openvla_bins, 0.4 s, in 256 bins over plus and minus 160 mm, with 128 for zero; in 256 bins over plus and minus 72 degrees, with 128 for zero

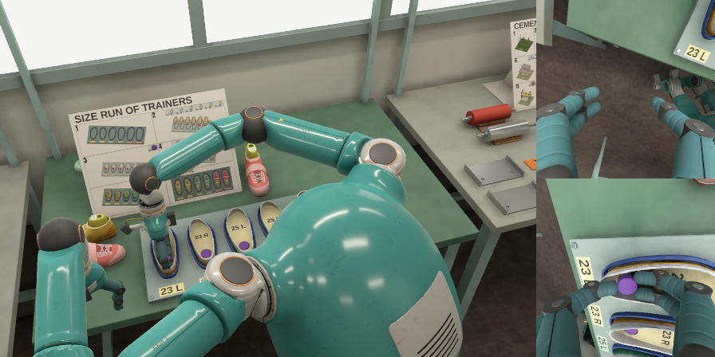R -255 207 1243, 10 88 46, -26 -43 87, 19, tips 0 -18 129, 12 18 130, -12 18 131. L -345 273 1000, 1 73 68, 85 -36 38, 72, tips 0 45 146, 12 -44 147, -12 -44 146. Base. Camera 1015, -2 -74 -67

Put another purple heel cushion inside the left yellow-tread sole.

128 127 127 128 128 128 43 128 126 129 128 129 128 128 131 129 128 128 128 128 128 128 147 128 128 128 128 128 128 128 128 128 128 128 128
